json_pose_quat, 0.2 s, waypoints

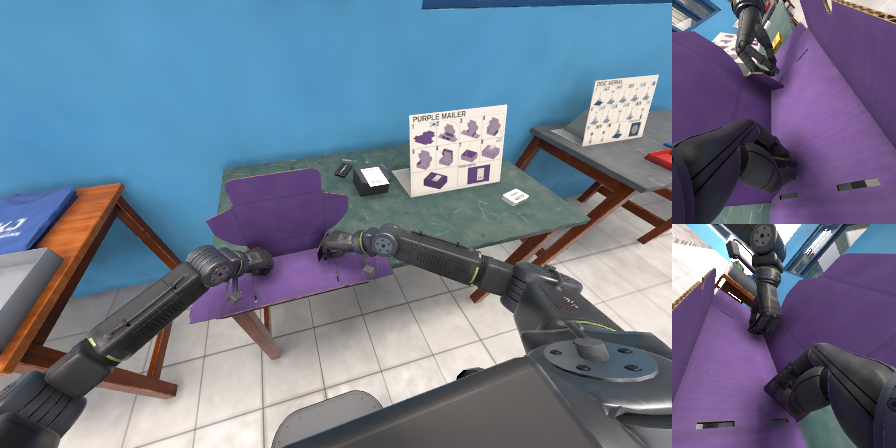R 499 -102 819, 21 32 -92, 53 76 39, 0, tips 11 39 101, 21 41 105, 2 42 106, -11 41 102, -23 44 92. L 513 88 795, 24 10 -96, -39 92 0, 0, tips 13 -32 104, 17 -43 104, 3 -42 105, -10 -44 101, -23 -42 92. Base. Camera 125 -23 1374, 65 -18 -74, -27 -96 0
{"right": {"position": [0.499, -0.102, 0.819], "rotation": [0.056, 0.292, 0.936, 0.189], "gripper": 0.000, "thumb": [0.011, 0.039, 0.101], "index": [0.021, 0.041, 0.105], "middle": [0.002, 0.042, 0.106], "ring": [-0.011, 0.041, 0.102], "little": [-0.023, 0.044, 0.092]}, "left": {"position": [0.513, 0.088, 0.795], "rotation": [0.131, -0.199, 0.971, 0.027], "gripper": 0.000, "thumb": [0.013, -0.032, 0.104], "index": [0.017, -0.043, 0.104], "middle": [0.003, -0.042, 0.105], "ring": [-0.010, -0.044, 0.101], "little": [-0.023, -0.042, 0.092]}, "base": [0.000, 0.000, 0.000]}

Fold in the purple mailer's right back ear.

{"right": {"position": [0.510, -0.070, 0.822], "rotation": [0.071, 0.385, 0.905, 0.165], "thumb": [0.010, 0.039, 0.101], "index": [0.020, 0.041, 0.106], "middle": [0.002, 0.042, 0.105]}, "left": {"position": [0.514, 0.089, 0.785], "rotation": [0.128, -0.199, 0.971, 0.028], "thumb": [0.015, -0.052, 0.095], "index": [0.017, -0.036, 0.101], "middle": [0.004, -0.037, 0.102], "little": [-0.023, -0.043, 0.092]}}
